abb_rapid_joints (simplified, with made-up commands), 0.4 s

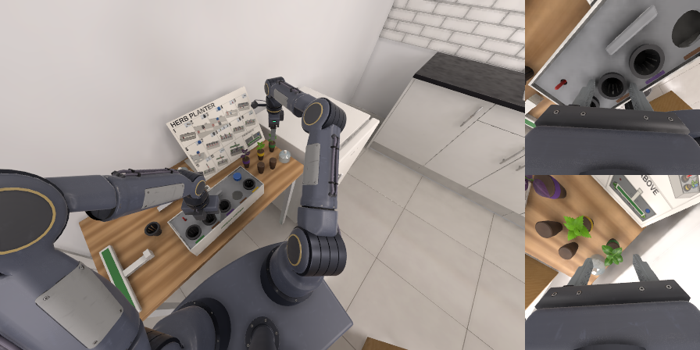R joints 26 51 20 48 -35 80 -68, 604 -427 133, 0 0 -100, 86 -50 0, 74. L joints -39 39 -5 112 -20 42 23, 361 3 91, 0 0 -100, -47 -88 0, 62. Torso joints 505. Base. Camera 37 -39 709, 51 -30 -81, -50 -86 0
T_ROB_R: MoveAbsJ [25.8,51.4,19.7,47.5,-35.4,79.5,-68.1], v10, fine, tool0;
T_ROB_R: g_MoveTo 73.8;
T_ROB_L: MoveAbsJ [-38.7,39.3,-5.2,112.2,-20.0,41.9,23.0], v10, fine, tool0;
T_ROB_L: g_MoveTo 62.5;
Set_torso [504.6];
Set_base [0.0,0.0,0.0];

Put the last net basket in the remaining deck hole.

T_ROB_L: MoveAbsJ [-38.6,38.7,-5.1,112.0,-19.9,42.7,22.8], v20, fine, tool0;
T_ROB_L: g_MoveTo 64.5;
Set_base [0.0,-0.1,0.0];
